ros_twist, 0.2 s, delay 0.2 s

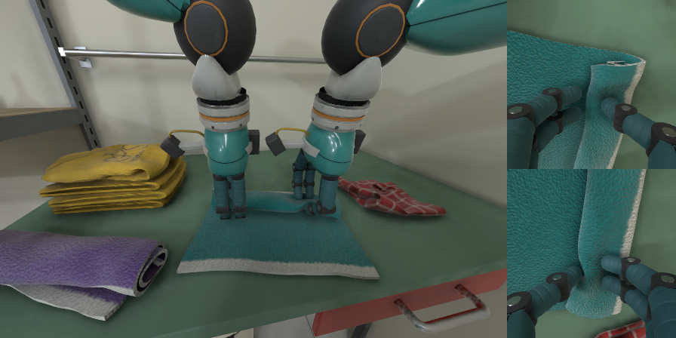R 458 -98 896, 26 2 -97, 96 9 26, 19, tips 0 -18 145, 12 18 146, -12 18 146. L 455 34 896, 26 1 -97, 96 7 26, 19, tips 0 19 145, 12 -18 147, -12 -17 147. Base. Head 0 24. Camera 201 0 1071, 91 0 -41, 0 -100 0

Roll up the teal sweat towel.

right_twist: {linear: {x: 0.006, y: -0.003, z: 0.044}, angular: {x: 0.00, y: 0.19, z: -0.06}}
right_gripper: {position: 0.033}
right_thumb: {thumb_x: 0.000, thumb_y: 0.000, thumb_z: 0.000}
right_index: {index_x: 0.000, index_y: 0.000, index_z: 0.000}
right_middle: {middle_x: 0.000, middle_y: 0.000, middle_z: 0.000}
left_twist: {linear: {x: 0.006, y: 0.002, z: 0.047}, angular: {x: 0.00, y: 0.20, z: -0.09}}
left_gripper: {position: 0.033}
left_thumb: {thumb_x: 0.000, thumb_y: 0.000, thumb_z: 0.000}
left_index: {index_x: 0.000, index_y: 0.000, index_z: 0.000}
left_middle: {middle_x: 0.000, middle_y: 0.000, middle_z: 0.000}
cmd_vel: {linear: {x: 0.000, y: 0.000}, angular: {z: 0.00}}
head: {pan: 0.00, tilt: 0.00}
